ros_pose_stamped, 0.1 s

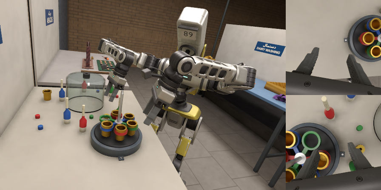R 391 -272 186, 30 -17 -94, -51 -86 0, 61. L 578 29 277, 17 -30 -94, -87 -50 0, 60. Base. Camera 1072 220 571, -84 -38 -39, -46 87 16
right_pose: {position: {x: 0.3909, y: -0.2723, z: 0.1864}, orientation: {x: 0.950, y: -0.259, z: 0.170, w: 0.045}}
right_gripper: {position: 0.0605}
left_pose: {position: {x: 0.5780, y: 0.0286, z: 0.2771}, orientation: {x: 0.852, y: -0.493, z: 0.151, w: 0.087}}
left_gripper: {position: 0.0603}
base: {forward: 0.0000, left: 0.0000, turn_left: 0.000}

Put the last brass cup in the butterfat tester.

right_pose: {position: {x: 0.3904, y: -0.3225, z: 0.2024}, orientation: {x: 0.950, y: -0.254, z: 0.175, w: 0.046}}
left_pose: {position: {x: 0.5780, y: 0.0284, z: 0.2773}, orientation: {x: 0.852, y: -0.493, z: 0.151, w: 0.087}}
